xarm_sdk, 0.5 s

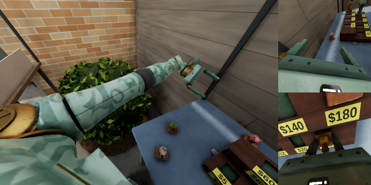R 272 -480 840, -1 0 -100, -47 -88 0, 46. L 686 -15 977, -2 -95 -31, -86 18 -47, 110. Base. Camera 174 50 1282, 58 44 -68, 60 -80 0
right.set_servo_cartesian([272.3, -479.9, 840.2, -179.9, 0.4, -28.0])
right.set_gripper_position(353)
left.set_servo_cartesian([685.7, -14.8, 977.4, -123.5, -55.4, -152.8])
left.set_gripper_position(850)
base.move(0.0, 0.0, 0.0)

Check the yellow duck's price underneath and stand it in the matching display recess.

right.set_servo_cartesian([272.4, -479.6, 829.5, -179.9, 0.3, -28.0])
right.set_gripper_position(276)
left.set_servo_cartesian([685.9, -14.6, 977.3, -123.5, -55.4, -152.8])
base.move(0.1, 0.0, 0.0)
